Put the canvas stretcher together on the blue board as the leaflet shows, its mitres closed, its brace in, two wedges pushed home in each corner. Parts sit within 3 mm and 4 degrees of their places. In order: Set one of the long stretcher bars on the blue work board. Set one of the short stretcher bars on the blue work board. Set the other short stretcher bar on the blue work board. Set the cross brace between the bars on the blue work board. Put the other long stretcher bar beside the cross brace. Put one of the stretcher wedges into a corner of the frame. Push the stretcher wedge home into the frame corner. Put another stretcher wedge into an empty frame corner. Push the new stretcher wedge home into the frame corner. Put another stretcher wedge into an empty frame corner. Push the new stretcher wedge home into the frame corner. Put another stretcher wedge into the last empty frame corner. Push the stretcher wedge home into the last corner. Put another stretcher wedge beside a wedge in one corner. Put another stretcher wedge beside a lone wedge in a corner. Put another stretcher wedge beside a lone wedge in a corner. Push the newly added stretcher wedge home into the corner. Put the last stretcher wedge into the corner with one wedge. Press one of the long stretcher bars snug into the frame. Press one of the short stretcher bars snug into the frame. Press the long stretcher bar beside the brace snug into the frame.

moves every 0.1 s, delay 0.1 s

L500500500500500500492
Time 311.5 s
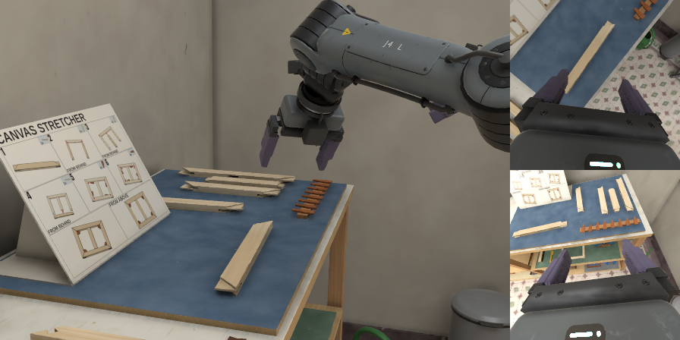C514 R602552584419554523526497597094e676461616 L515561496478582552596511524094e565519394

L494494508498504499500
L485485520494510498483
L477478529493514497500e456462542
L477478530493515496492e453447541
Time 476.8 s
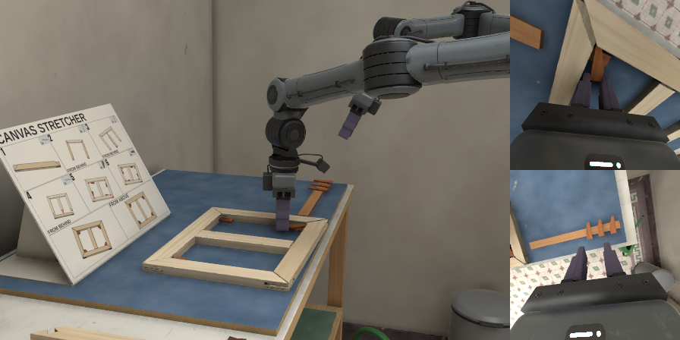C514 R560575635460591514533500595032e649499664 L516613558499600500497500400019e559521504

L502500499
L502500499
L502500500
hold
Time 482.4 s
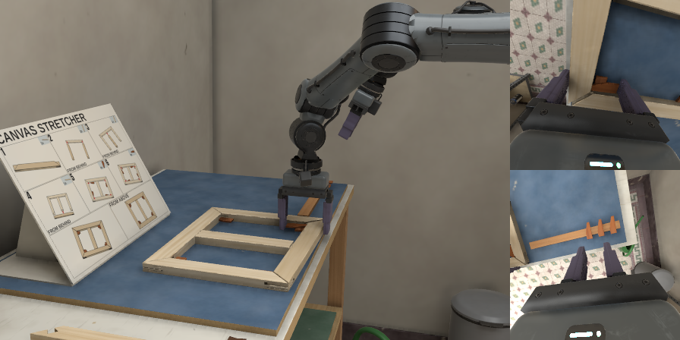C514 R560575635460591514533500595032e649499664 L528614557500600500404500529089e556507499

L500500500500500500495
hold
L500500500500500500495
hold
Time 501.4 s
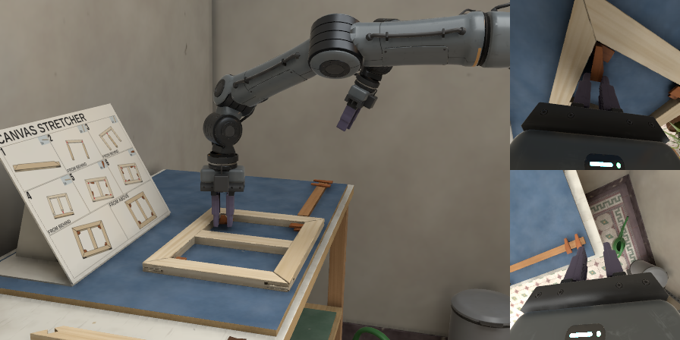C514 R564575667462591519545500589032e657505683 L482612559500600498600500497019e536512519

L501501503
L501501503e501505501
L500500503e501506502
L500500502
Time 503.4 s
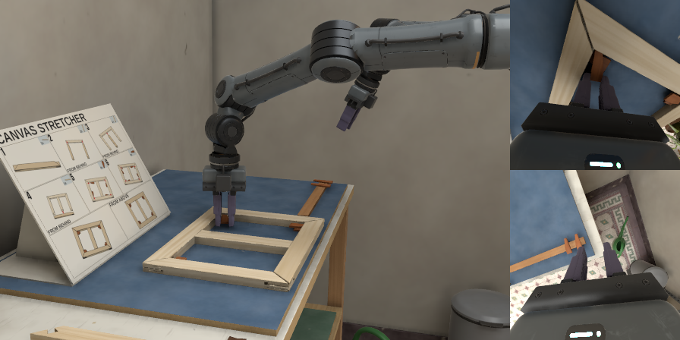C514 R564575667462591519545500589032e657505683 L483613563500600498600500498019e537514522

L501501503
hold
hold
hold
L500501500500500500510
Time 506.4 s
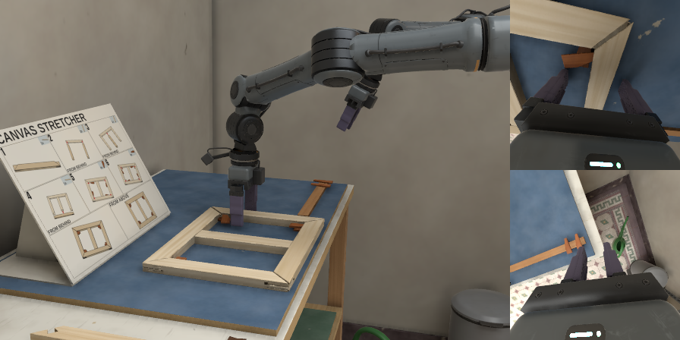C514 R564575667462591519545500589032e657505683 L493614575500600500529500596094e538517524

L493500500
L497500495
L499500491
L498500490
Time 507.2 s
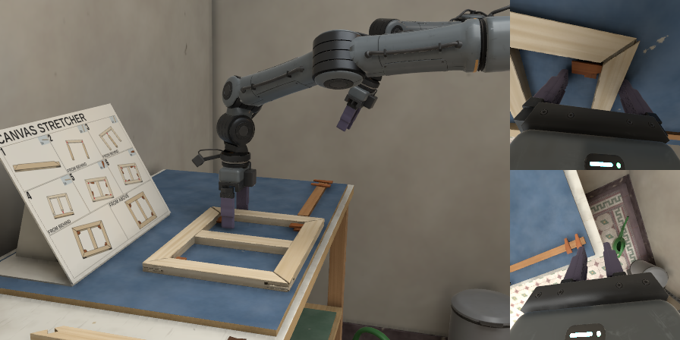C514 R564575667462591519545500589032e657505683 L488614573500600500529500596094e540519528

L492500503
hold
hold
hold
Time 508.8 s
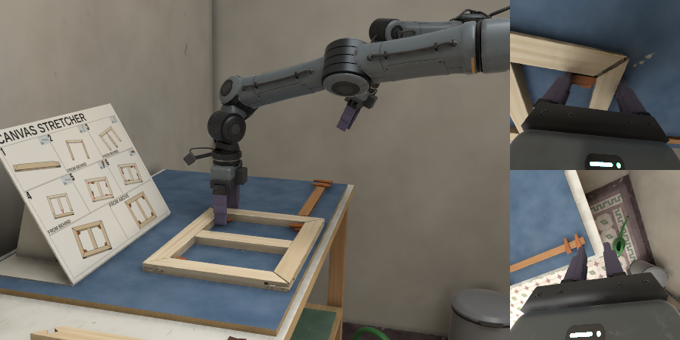C514 R564575667462591519545500589032e657505683 L484614576500600500528500596076e545523539

L500500500500500500494
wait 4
L500500500500500500509
hold
hold
hold
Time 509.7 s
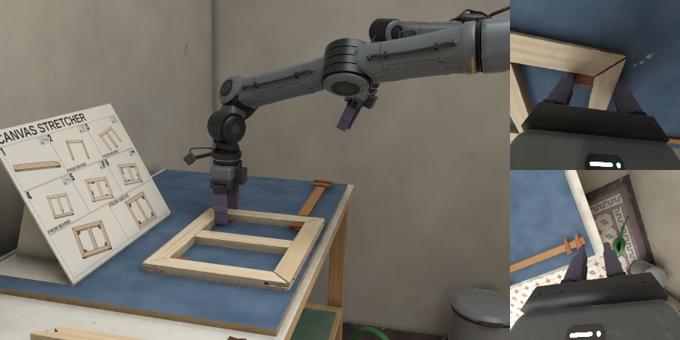C514 R564575667462591519545500589032e657505683 L484614576500600500528500596070e545523539

hold
hold
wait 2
R488514485500496498500 L500486500
R477528471499493497500 L501471500500501501500
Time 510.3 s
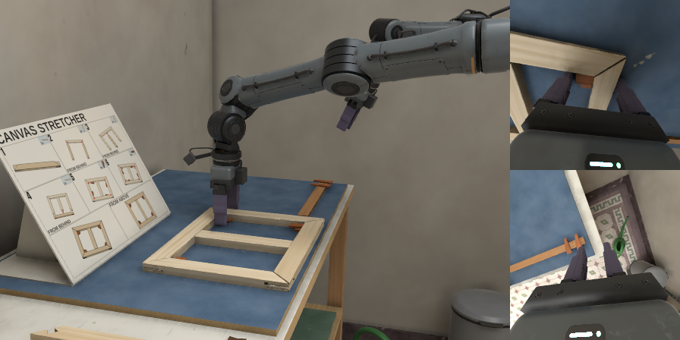C514 R564575667462591519545500589032e654506682 L484614576500600500528500596079e544521537

R471532465499492497500 L502463498501502502500
R473531467499492497500 L508463499503504503495
R480526473499493497500 L516468502504506506500
R485519480499495498500 L521473504505508508500
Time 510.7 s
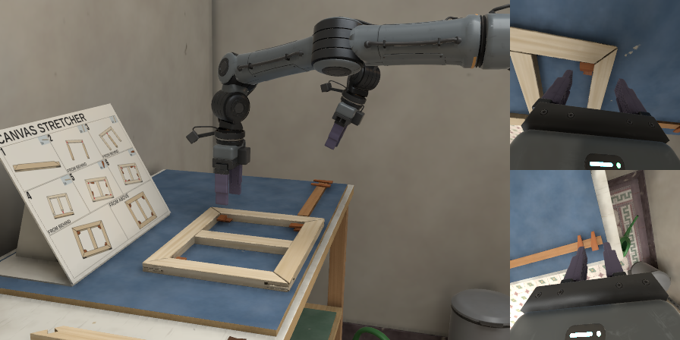C514 R552589652465593513534500594032e639512675 L486598576495600503532499595079e536508518

R487516484499496498500 L525475504506510509500e492488450
R489513487499497499500 L530472504507512512495e496490451
R493509490500498500500 L534469505508513514500
R497504495500499500500 L533471505507513514495
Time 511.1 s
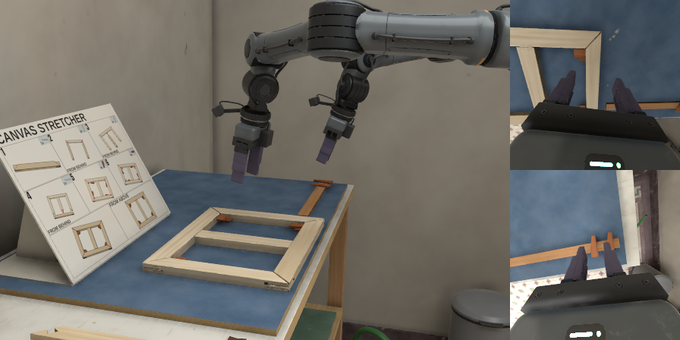C514 R547596645467594510528500596032e633515670 L497585577479597514547497588069e534503497

L528476504505511512500
L520483504503508508496
L512490502502505504500
R500500500 L505496501501502502500
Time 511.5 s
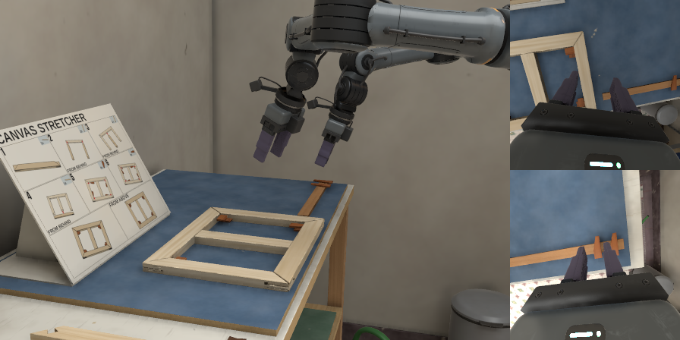C514 R546596645467594509528500596032e633515670 L508576579467591524559500581060e534500490

hold
hold
hold
R500513500
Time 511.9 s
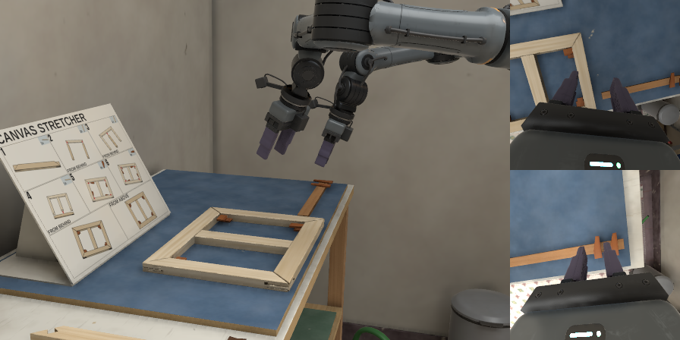C514 R546596645467594509528500596032e633515670 L509575579466590526561500580060e535500489

R500526501e498509497
R501529500
R500526500
R500520500
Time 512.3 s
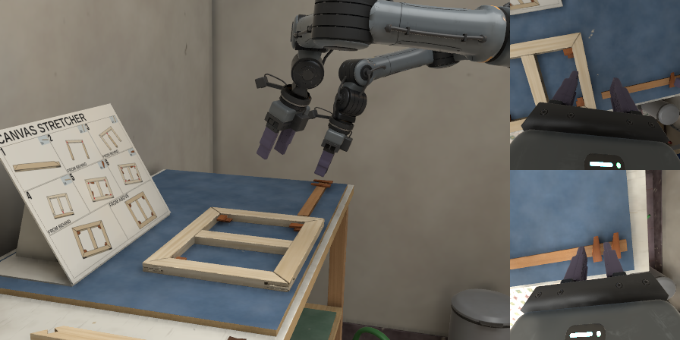C514 R546606645467594510528500596032e633520669 L509575579466590526561500580060e534500489

R500513500
R500506500
hold
hold
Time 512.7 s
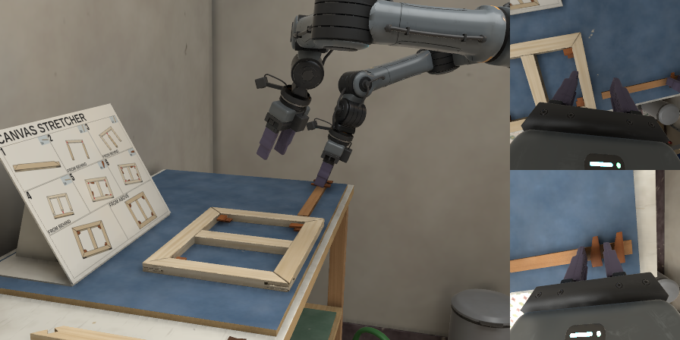C514 R546611645467594510528500596032e632522669 L509575579466590526561500580060e534500489

R500500500500500500493
hold
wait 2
R500500500500500500493
hold
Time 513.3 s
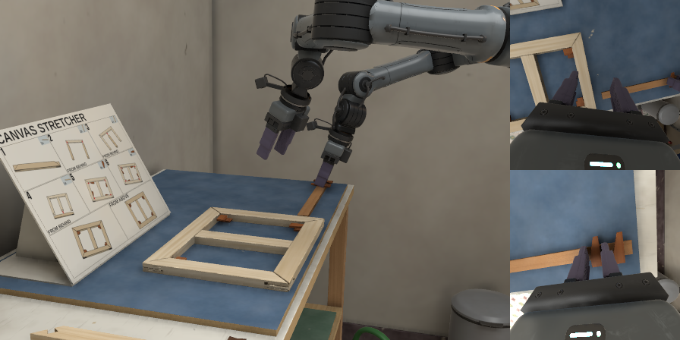C514 R546611645467594510528500596020e632522668 L509575579466590526561500580060e534500489

R500500500500500500493
hold
hold
hold
R500485500 L507503510511501490496
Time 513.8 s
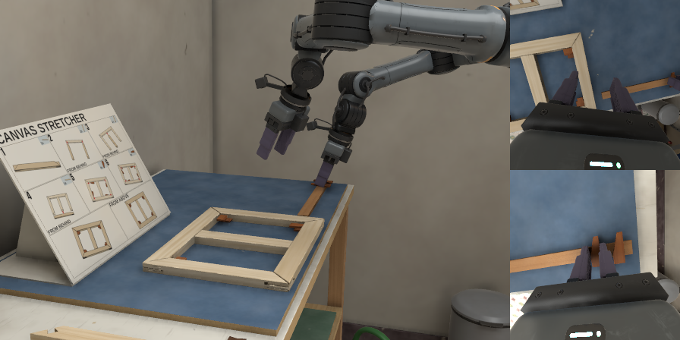C514 R546611645467594510528500596019e632522668 L509575579466590526561500580060e534500489

R499471500499500500500 L513506520523502481500
R496465496495500502500 L514505522527502478495
R493466491489501505500 L514503523527502478500
R488471487481503509500 L514503523527502477495
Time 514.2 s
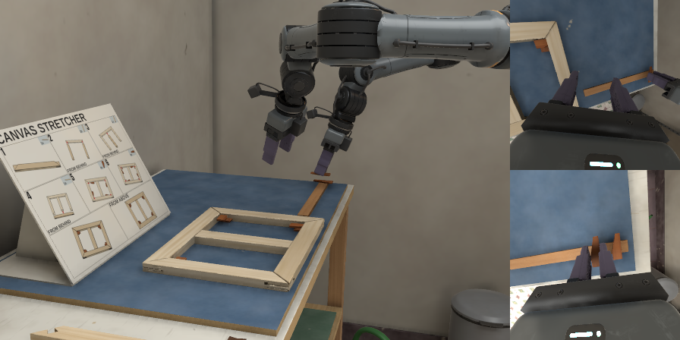C514 R545599643464593505528506596019e636517672 L514577587491584554557460572055e536511476

R484478482474503512500 L514502522527503477500
R482484479470503514500 L514501521527503477495
R481487479469503514500 L513500521527503477500
R482488480469502513500 L512499520527504476495
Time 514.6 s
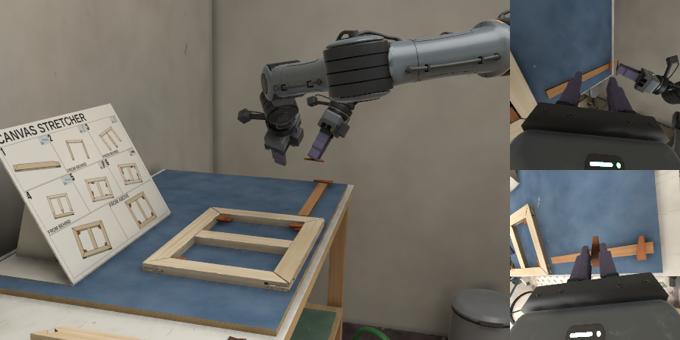C514 R538590635448581472528547584019e646525676 L520578597518555581538420546047e539524472

R482488480469502512500 L512499519526504477500
R482489481469501512500 L511499516524504480495
R483489482469501512500 L509500513520504482500
R484488482469500511500 L506500509514503487495
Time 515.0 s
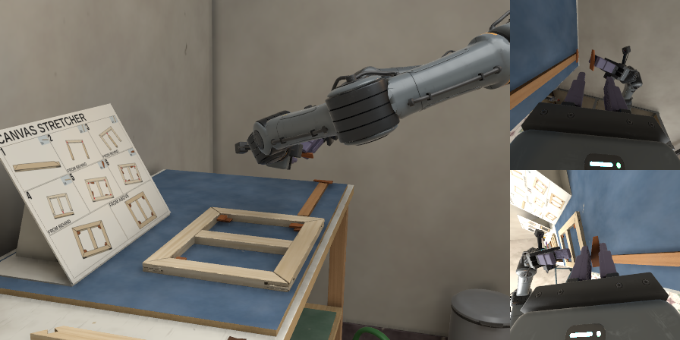C514 R530584627436550442518583553019e650539674 L525578604535515592510401512037e543541478

R484487483469499510500 L504500505509501492500
R486489485472498509500 L501499502505500497500
R489492488477498507500
R492494492484499505500
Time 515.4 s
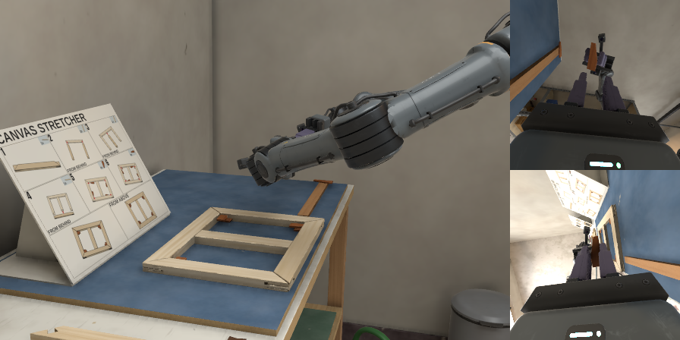C514 R525579621432516428505598517019e648549668 L526578606538500593500400500032e544545480

R495496495491500503500
R499499498496500501500
hold
R500500500
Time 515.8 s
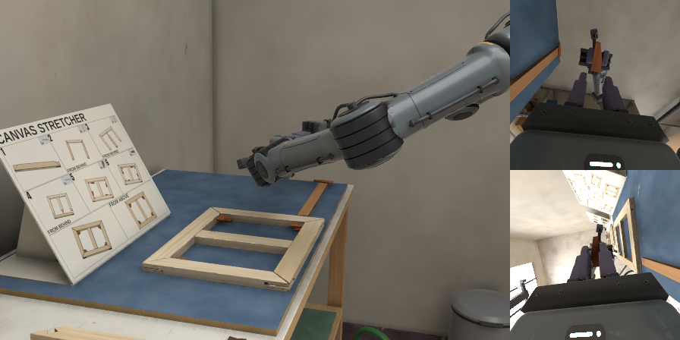C514 R522578618433500426500600500019e646554663 L526578606538500593500400500032e544545480

hold
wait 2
R500500499
hold
hold
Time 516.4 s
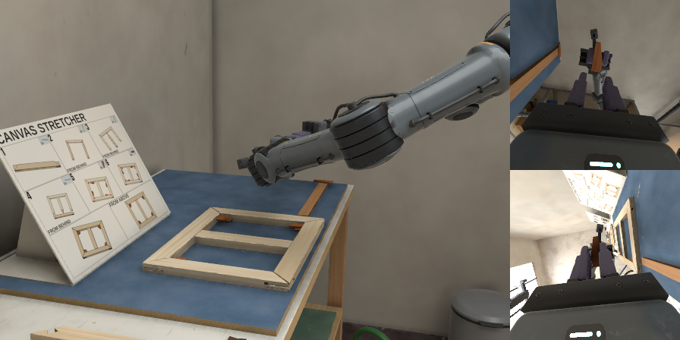C514 R522577618433501426500600500019e646554663 L526578606538500593500400500032e544545480

hold
L504500508500500499500
L507500516
L508500518
L506500515
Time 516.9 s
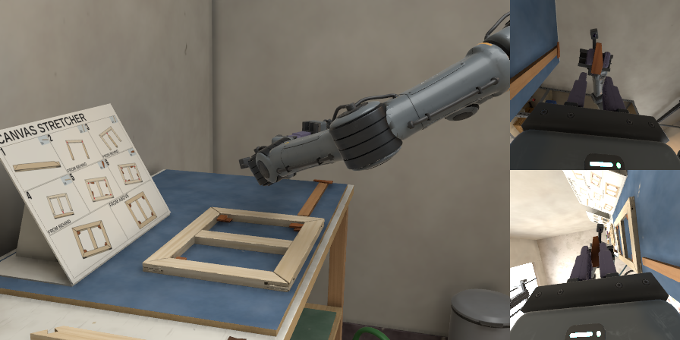C514 R522578618433501426501600500019e646554663 L528578611538500593499400500032e544547484

L504500511
L503500508e497498507
L502500505
hold
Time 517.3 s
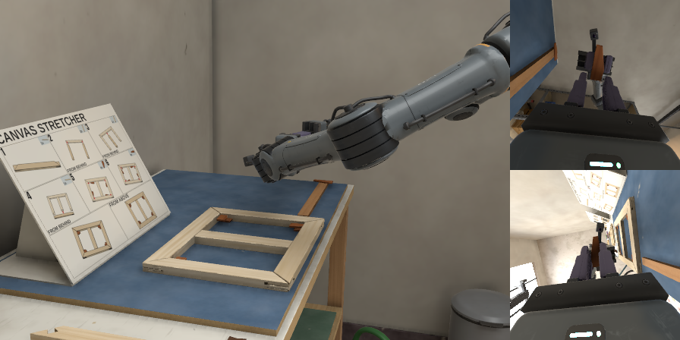C514 R522578618433501426501600500019e646554663 L530578615538500593499400500032e544547487

hold
L500500499500500500495
hold
L500500500
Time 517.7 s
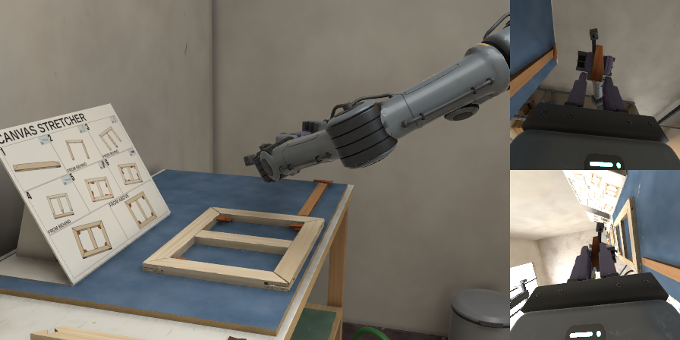C514 R522577618433501426501600500019e646554663 L530577615538500593499400500032e544547486

hold
L500501500500500500495
hold
L500500500500500500495
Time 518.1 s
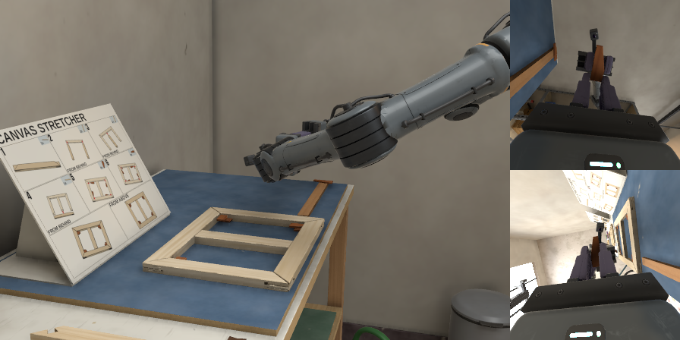C514 R522578618433501426501600500019e646554663 L530578615538500593499400500022e544547487

hold
L500500500500500500495
hold
hold
hold
R500500500500500500513
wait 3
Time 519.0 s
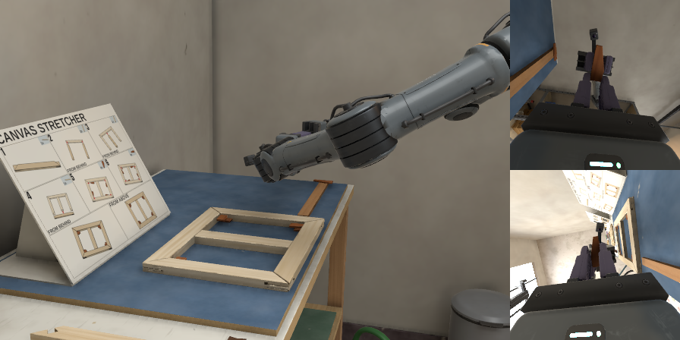C514 R522578618433501426501600500022e646554663 L530578615538499593499400500019e544547487

hold
hold
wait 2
R512500513501500500500 L494500484
R524500527503500499500 L487501468498500500500
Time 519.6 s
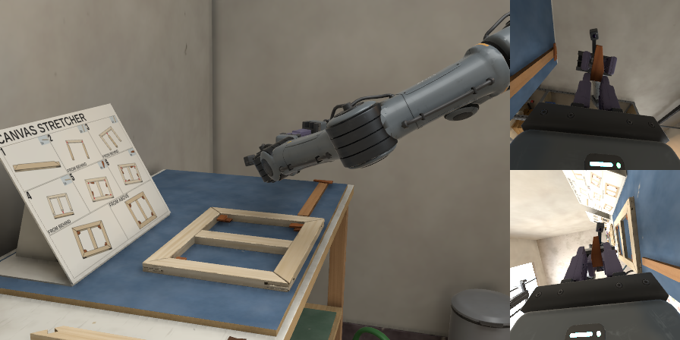C514 R523577618433501426500600501032e646554663 L530578615538499593499400500019e544547487

R530501533512502495500 L483505459493500501500
R530501533522504491500 L481509458488501502500
R527500532528504489500e527458532 L477512456482501503500
R525500530531504488500 L476514454478500504500
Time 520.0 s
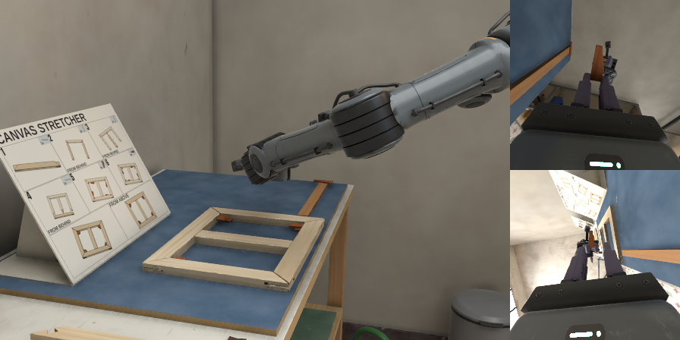C514 R537578635431530434513595529032e661541677 L521581594537517591502402517019e543537473

R524500529532504487500 L476515452476499504500
R526500530532503486500 L477516452475498504500
R526498531532502486500 L476516452475498505500
R526497532532502486500 L475516452476498505500
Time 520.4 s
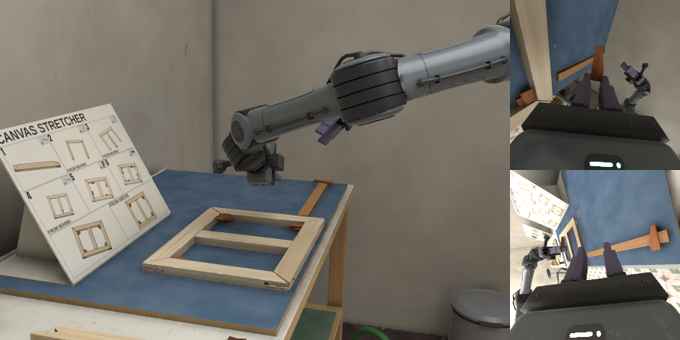C514 R548578648438569462532566568032e665524684 L510588573533550580507414551019e541523466

R526497532533502486500 L475516451476498505500
R526497531532502485500 L476515450475498505500
R524496528529502486500 L475514450475497505500e496477508
R520495524525502488500 L474514451475496506500
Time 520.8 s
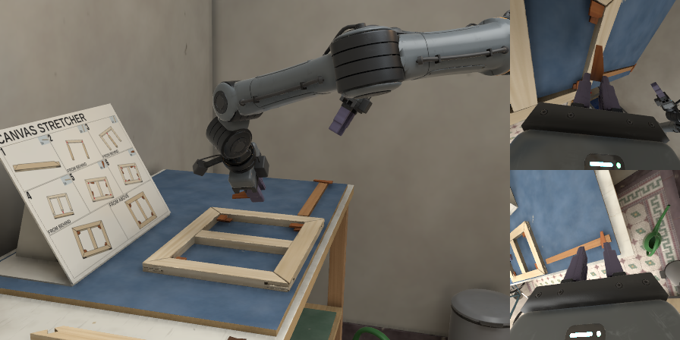C514 R560576662454589502543520588032e661513684 L499595551525578558510438578019e540513467

R514497517517501491500 L475514450475496507500
R509498510510501494500e489486496 L475514449476496507500
R504500504505501497500e493490498 L474513449476496507500
Re496496499 L475512451477496507500
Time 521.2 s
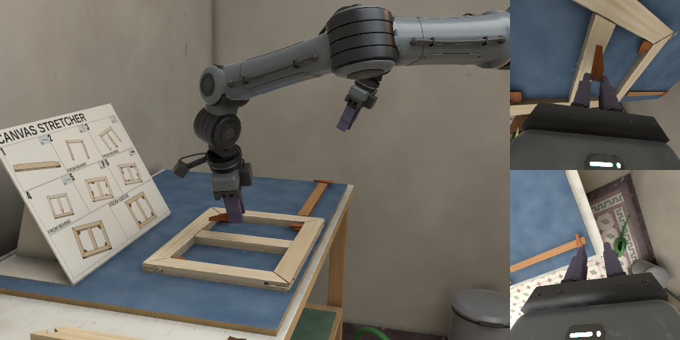C514 R565575667462591519546501589032e657508683 L490600531515593532509466594019e539509470

L477510456479496507500
L481509462482496507500
L486506474487498505500
L491503485492499503500
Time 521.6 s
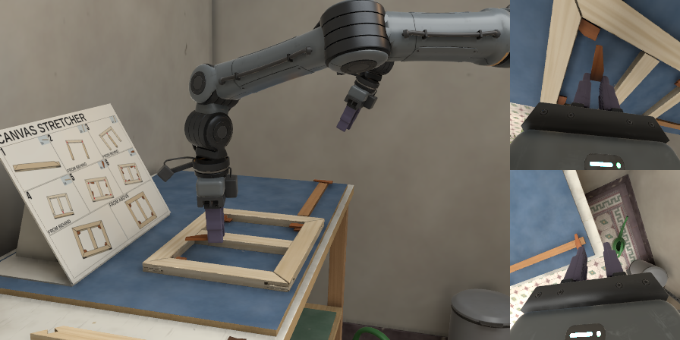C514 R564575667463591519546500589032e657507683 L481604513505600505505495600019e537507475

L496501493496499502500
hold
hold
hold
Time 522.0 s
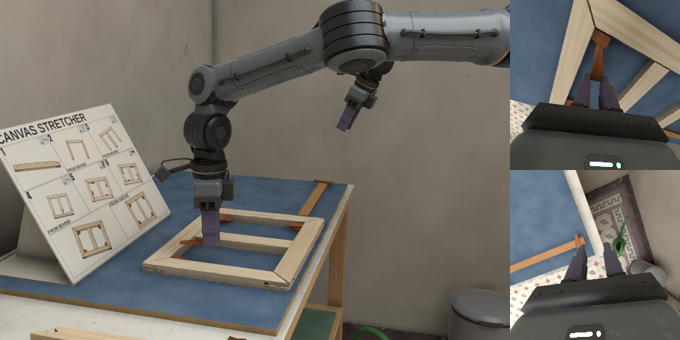C514 R564575667463591519546500589032e656507683 L479605510502600500504500600019e536507476

L499500501
hold
L498505499
L494512498
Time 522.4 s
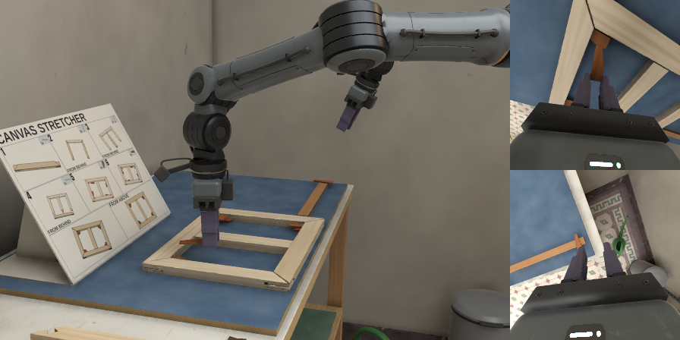C514 R564575667463591519546500589032e656507683 L478605510502600500504500600019e536507477

L492516498500499501500
L493514499
L496511498
L497508499
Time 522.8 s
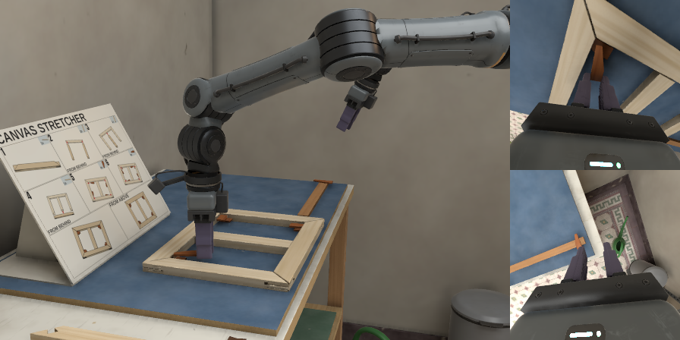C514 R564575667463591519546500589032e656507683 L476611509502600500503500600019e536511480

L498505500
L499502500
hold
hold
hold
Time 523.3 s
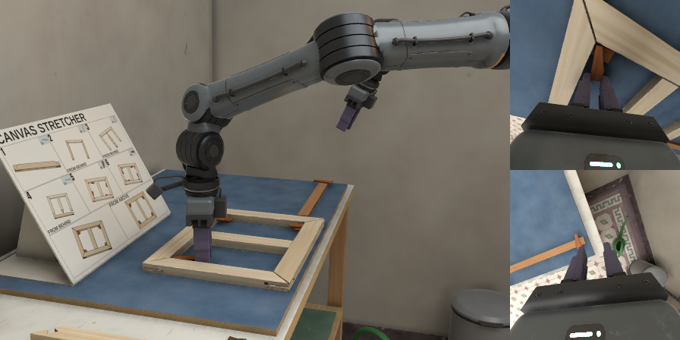C514 R564575667463591519546500589032e656507683 L475613509502600500503500600019e535512481

L499499500
L497499500
L497500500500499500500
hold
L499500501
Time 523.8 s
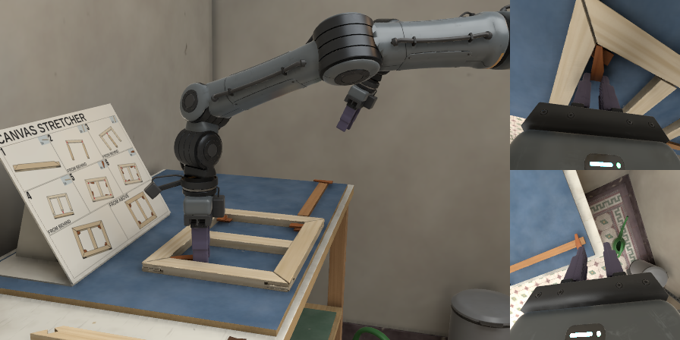C514 R564575667463591519546500589032e656507683 L474612509501600500502500600019e535512482

L499500501
L499501501
L499501500
L498500500
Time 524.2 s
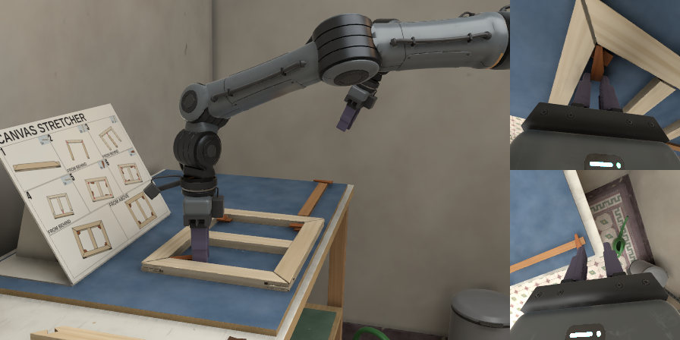C514 R564575667463591519546500589032e656507683 L474613510502600500502500600019e535512483

hold
L499501501
L499501501
hold
